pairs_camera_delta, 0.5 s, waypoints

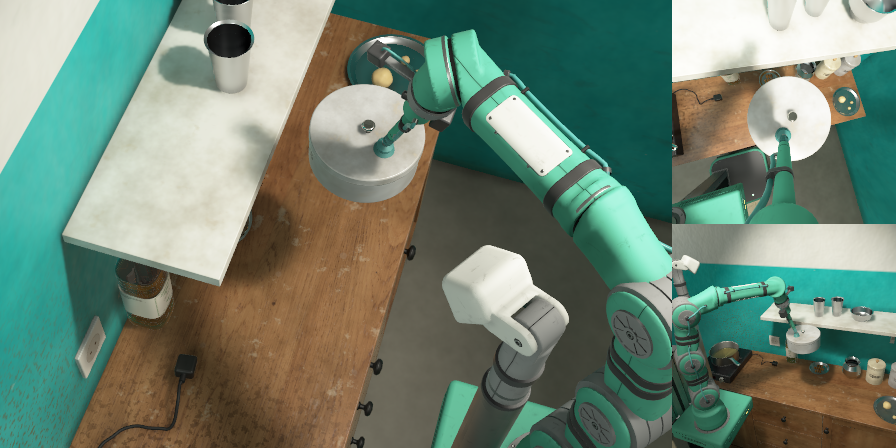R 70 -118 1516, -26 24 94, 36 -88 32, 0. Camera 1704, 5 -51 -86

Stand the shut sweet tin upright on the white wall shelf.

position x=-32 y=+17 z=-112 rotation rx=+0.6 ry=-4.1 rz=-6.0
